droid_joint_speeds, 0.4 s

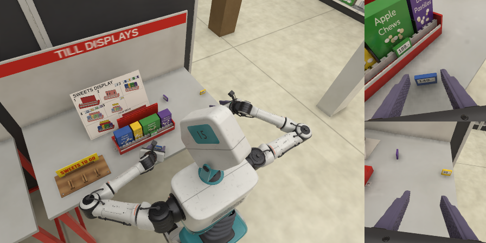R joints 102 96 -90 135 -116 61 46, 476 -381 1026, 77 0 -64, 0 -100 0, 64. L joints 70 47 -88 127 -145 51 51, 476 27 883, 56 -52 -65, -68 -73 0, 65. Torso joints 320. Base. Camera -207 366 2108, 50 -36 -79, -54 -84 5

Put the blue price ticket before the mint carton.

[0.00, 0.00, 0.00, 0.00, 0.00, 0.00, 0.00, 0.50, -0.02, -0.01, 0.00, -0.02, -0.02, -0.02, 0.00, 0.49, 0.000, 0.000, 0.000, 0.000]
